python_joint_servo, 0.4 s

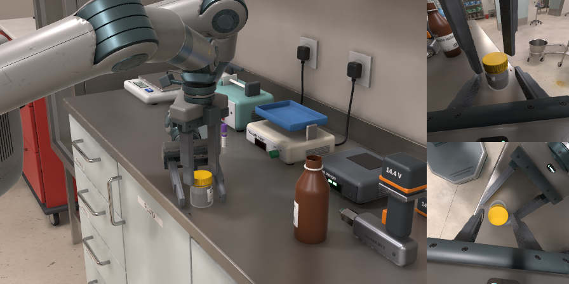R joints 114 -22 -109 80 119 -69 119, 448 273 73, 0 0 -100, 44 90 0, 64. L joints 111 18 147 129 89 95 163, 450 269 20, 46 -82 -34, -87 -49 1, 80. Torso joints 678. Camera 827 -852 613, -28 89 -37, 96 29 -2
right.servo_j([1.990, -0.381, -1.898, 1.389, 2.072, -1.196, 2.068])
right.gripper.move(0.064)
left.servo_j([1.932, 0.314, 2.558, 2.256, 1.554, 1.665, 2.842])
left.gripper.move(0.080)
torso.move(0.678)

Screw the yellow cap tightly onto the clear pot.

right.servo_j([2.038, -0.356, -1.854, 1.392, 2.106, -1.241, 2.055])
left.servo_j([1.942, 0.331, 2.527, 2.254, 1.522, 1.675, 2.842])
